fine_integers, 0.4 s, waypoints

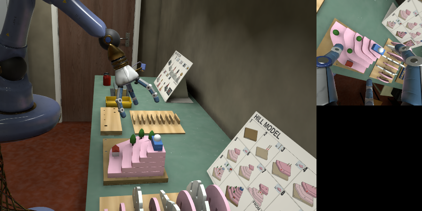R 537 -212 249, 43 -21 -88, 0 -97 23, 132, tips 0 -75 147, 64 37 147, -64 37 147. Base. Camera 389 -1132 617, 22 90 -36, 98 -20 9
53723,-21225,24870,28426,693,6411,13243,0,-7486,14693,6404,3715,14715,-6389,3683,14724,0,0,0

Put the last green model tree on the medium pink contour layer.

51947,-21768,26757,27505,-180,7988,14210,0,-8165,14687,7055,4122,14613,-7144,4072,14623,-2,-4,0
